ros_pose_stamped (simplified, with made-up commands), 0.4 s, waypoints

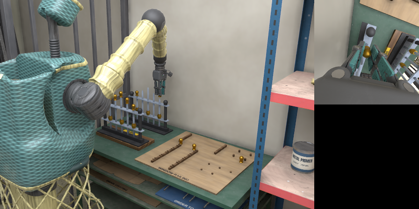R 816 82 270, -1 -1 -100, -100 -7 1, 20. Base. Camera -708 -1331 915, 69 65 -33, 69 -73 0
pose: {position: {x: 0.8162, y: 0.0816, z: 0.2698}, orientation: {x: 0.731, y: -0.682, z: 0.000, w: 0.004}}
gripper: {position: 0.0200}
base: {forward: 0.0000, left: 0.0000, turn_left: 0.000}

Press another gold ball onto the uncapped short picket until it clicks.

pose: {position: {x: 0.8157, y: 0.0847, z: 0.2692}, orientation: {x: 0.731, y: -0.682, z: 0.001, w: -0.001}}
gripper: {position: 0.0001}
